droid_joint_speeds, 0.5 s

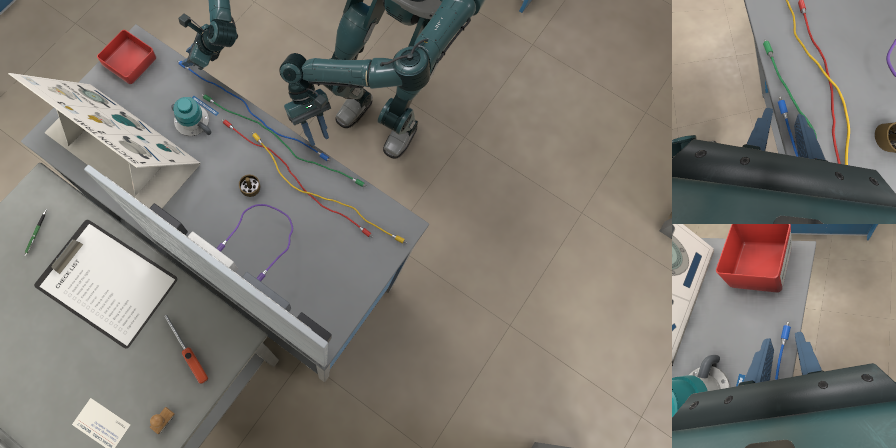R joints 87 40 -101 82 -126 93 114, 574 -350 922, 22 -58 -78, -93 -37 2, 31. L joints 88 6 -103 72 -117 102 130, 555 103 928, 27 56 -78, 90 -44 -1, 32. Torso joints 396. Base. Camera 1119 549 2431, -25 -16 -95, -59 80 2

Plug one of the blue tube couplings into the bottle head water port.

[-0.14, -0.06, -0.02, -0.25, -0.05, -0.15, 0.02, 0.74, -0.17, -0.09, -0.02, -0.42, 0.00, -0.06, 0.11, 0.75, 0.000, 0.000, 0.000, 0.000]
